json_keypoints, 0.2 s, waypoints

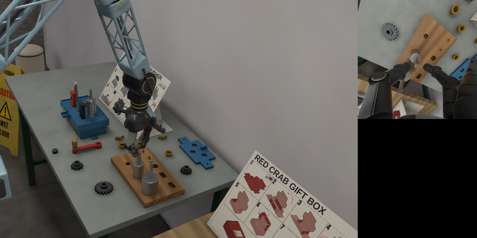R 641 92 162, 7 4 -100, 86 50 8, 31, tips 0 -29 175, 30 125 157, 0 26 178, -30 122 159. Base. Camera 86 -879 973, 51 69 -52, 83 -54 10
{"arm": {"points": [632.9, 88.0, 281.5, 618.9, 79.7, 159.9, 662.9, 105.1, 163.8], "thumb": [0.0, -28.6, 175.4], "index": [30.3, 124.6, 157.1], "middle": [0.0, 25.6, 177.8], "ring": [-30.3, 122.0, 159.5]}, "base": [0.0, 0.0, 0.000]}

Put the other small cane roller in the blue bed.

{"arm": {"points": [632.7, 86.5, 261.3, 621.1, 80.1, 139.9, 660.9, 103.0, 143.6], "thumb": [0.0, -27.6, 175.4], "index": [30.3, 124.5, 157.3], "middle": [0.0, 22.6, 176.8], "ring": [-30.3, 124.8, 156.7]}, "base": [0.1, 0.0, 0.000]}
